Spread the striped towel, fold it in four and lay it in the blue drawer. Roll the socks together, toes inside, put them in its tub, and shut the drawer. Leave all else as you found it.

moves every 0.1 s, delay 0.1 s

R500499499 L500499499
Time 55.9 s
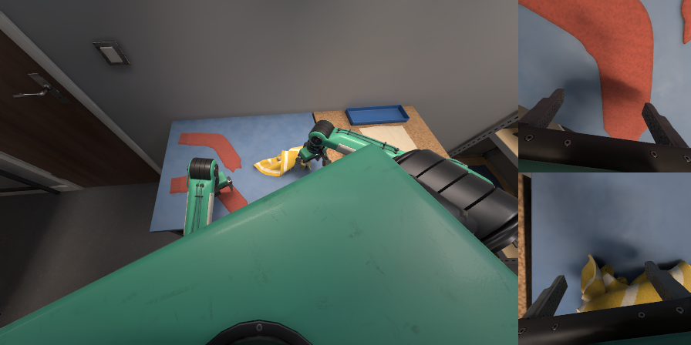C562 R556676352500600501411500454110e630610297 L456675313500600499588501547110e449653227 E472562

Le488500502
Le470500505
Le458499507
Le455496509
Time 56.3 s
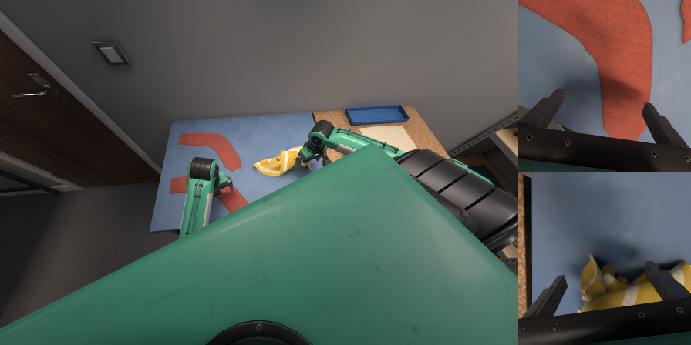C562 R556676352500600500411500454110e630610297 L456675313499600499588501547110e439652228 E472562

Le455493511
Le456490512
L500500498e457488513
Le458486515
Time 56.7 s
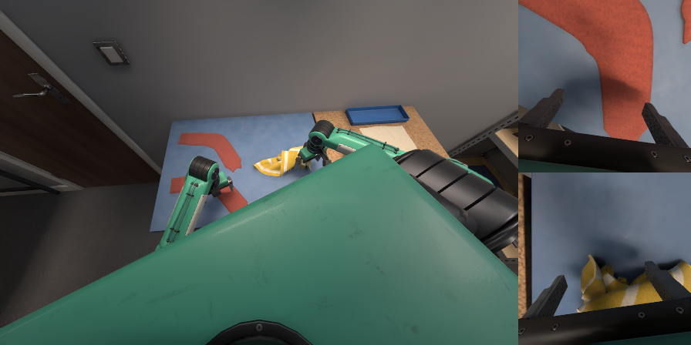C562 R556676352500600500411500454110e630610297 L456675313499600499588501547110e425650232 E472562

Le459483517
Le461480518
Le463477519
L500499499e465476520
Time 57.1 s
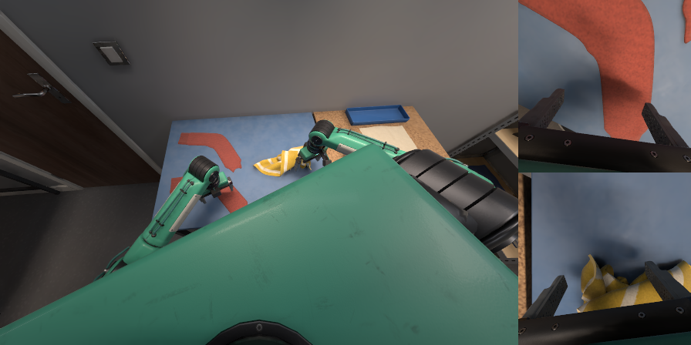C562 R556676352500600500411500454110e630610296 L456675313499600500588501547110e407643238 E472562

Le467473521
Le469471522
Le472469523
L500499499e474468523
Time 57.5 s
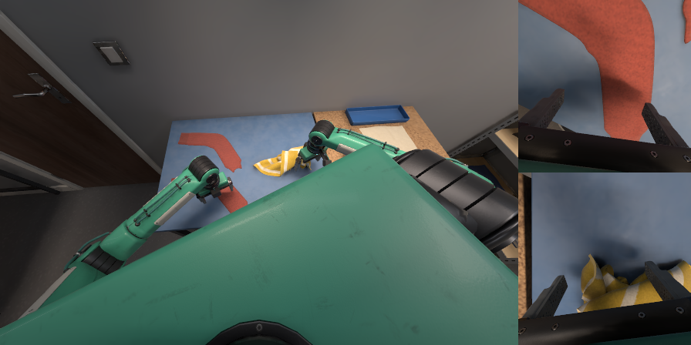C562 R556676352500600500411500454110e630610296 L456675313499600500588501547110e390629249 E472562

Le477466524
L500499498e480464524
R497486499 L496487497e482467519
R492467498500500500496 L491468496500500500496e483474510
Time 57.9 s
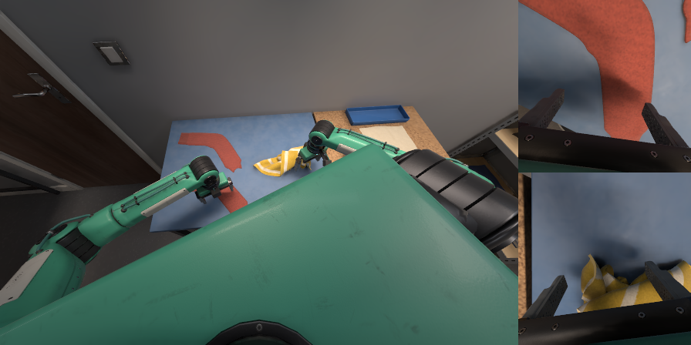C562 R556674352500600500411500454110e630610297 L456673312499600500588501547110e381614258 E472562

R486454498 L486456495
R482453498501500501489 L481454494501500499485
R474459499501500503500 L474460492503501498500
R465467498501499505486 L466469490504501498486
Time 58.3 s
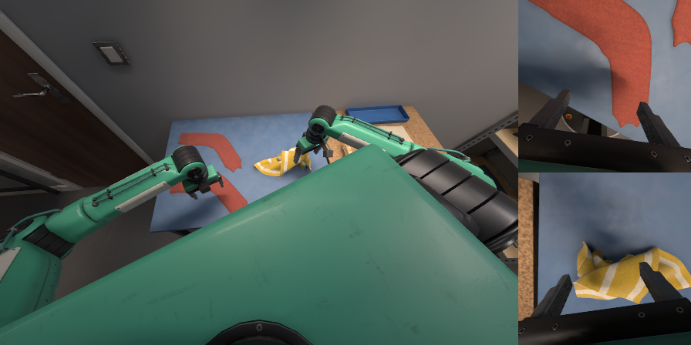C562 R548656352498600501411499454095e628608303 L448655310501600502588498547095e372606256 E472562

R457476498502499506500 L458478488506501498500
R454484497502499507486 L455485488507500498486
R453488497502499508500 L454488488508500498500e468480453
R453489497502499508486 L454490488508501497486
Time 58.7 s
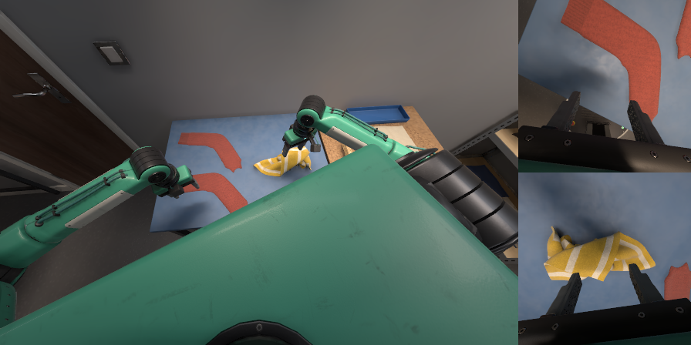C562 R529648351488599504413491452067e617618310 L430648306504599512589491546067e358598238 E472562

R452489497503500508500 L453490487508501497500
R452489497503500508485 L453491487508501498486
R452489498503499509500 L454490487508501498500
R452489498502499509500 L454490488508500497500
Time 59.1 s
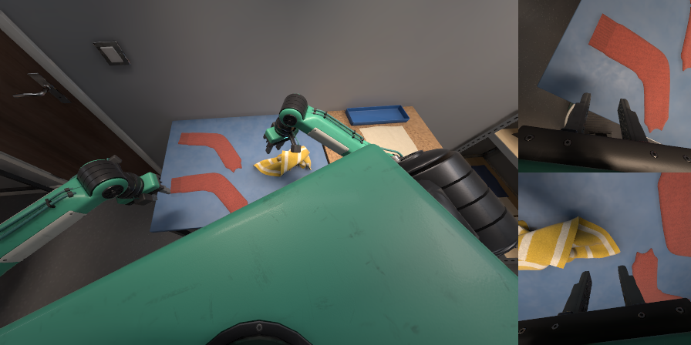C562 R509644351476597507414483451038e602627315 L410644301508597524589483542039e349589215 E472562

R465491498502500506500 L466492491506500498500
R484495498501500503500 L484496495
L498498499501500500500
hold
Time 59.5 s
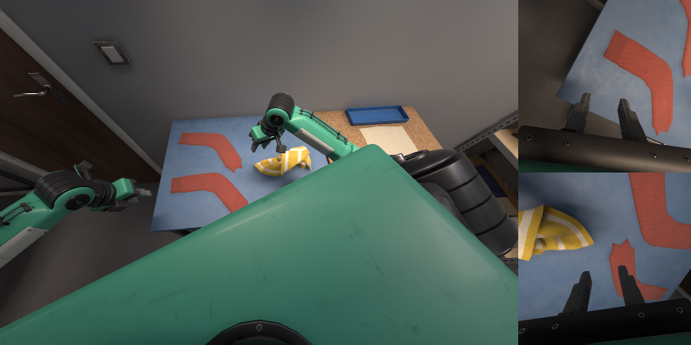C562 R500642351471595509416479451038e594630317 L401642299510595529588478541039e347585204 E472562

R502500500
hold
hold
R501499499 L501499498
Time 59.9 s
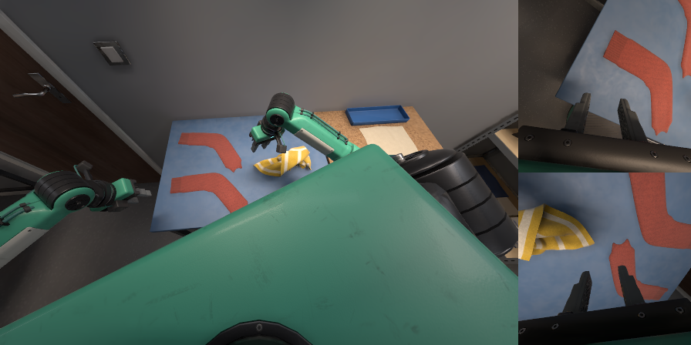C562 R500642351471595509416479451038e594630317 L401642299510595529588478541039e347585204 E472562

hold
hold
hold
R501499499 B500499499
B498494490
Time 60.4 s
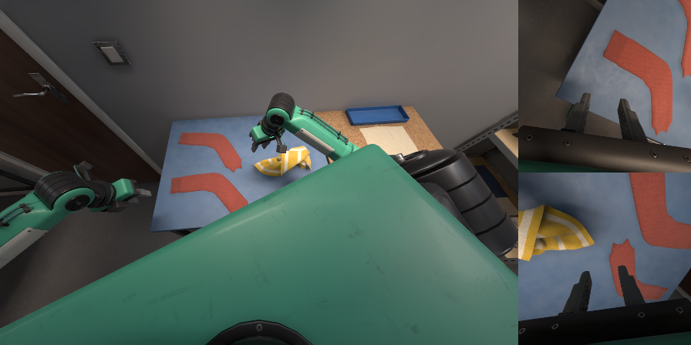C562 R500642351471595509416479451038e594630317 L401642298510595529588478541039e347584204 E472562

B494484475
B489474459
B485465446
B483460437
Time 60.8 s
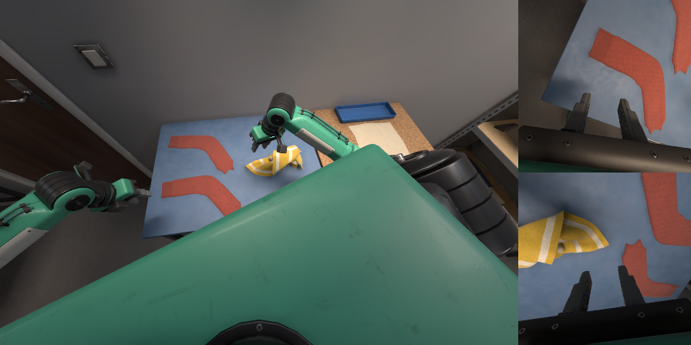C562 R501642351471595509415479451038e601629315 L402642299510595529588478541039e351585208 E472562

B482457432
B481457430
B482459434
B485465443
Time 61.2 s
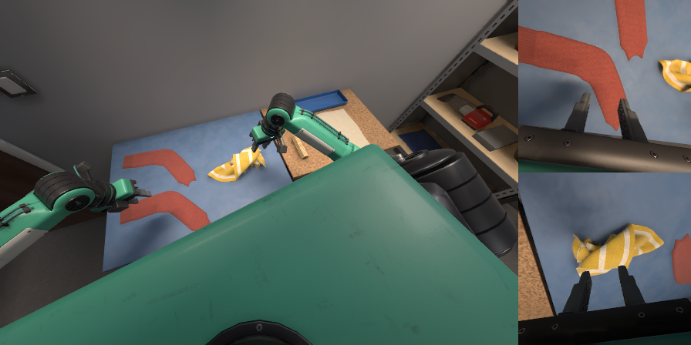C562 R500642350471595509416479451038e599630315 L401642298510595529588479541039e349584207 E472562

B488472455
B492482471
B497492487
hold
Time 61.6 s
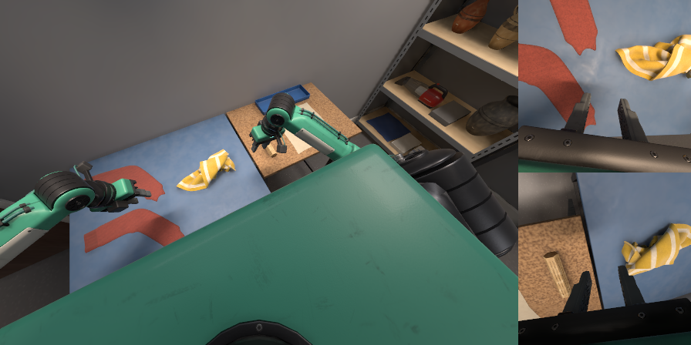C562 R499642350470595509416478451038e593630316 L400641298509595529589479541039e345584203 E472562

hold
hold
hold
hold
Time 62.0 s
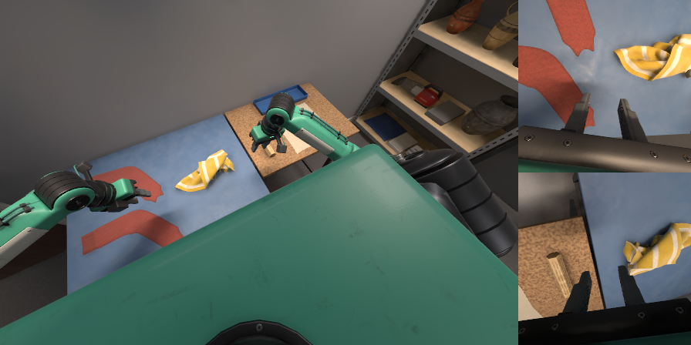C562 R500642350471595509416479451038e595630317 L401642298510595529588478541039e348584204 E472562

hold
hold
R500500499 L500500499
R501504499e499505501 L501504499e500505501
